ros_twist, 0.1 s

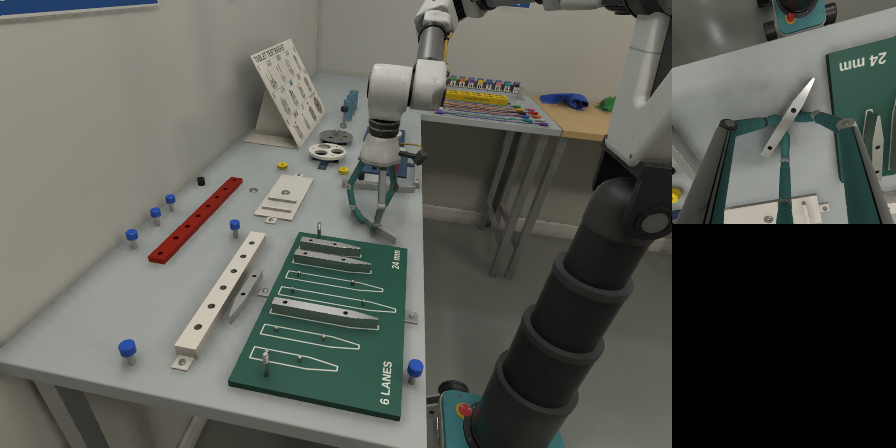R 396 -154 17, -1 0 -100, 69 73 -1, 24, tips 0 -11 201, 18 13 200, -18 13 199. Base. Camera 378 591 473, 11 -84 -54, -98 -17 7

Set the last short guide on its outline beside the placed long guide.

twist: {linear: {x: 0.020, y: 0.126, z: 0.137}, angular: {x: -0.01, y: 0.02, z: 0.26}}
gripper: {position: 0.009}
thumb: {thumb_x: 0.000, thumb_y: 0.033, thumb_z: -0.009}
index: {index_x: 0.001, index_y: -0.020, index_z: 0.000}
middle: {middle_x: 0.010, middle_y: -0.029, middle_z: 0.012}
cmd_vel: {linear: {x: 0.000, y: 0.000}, angular: {z: 0.00}}
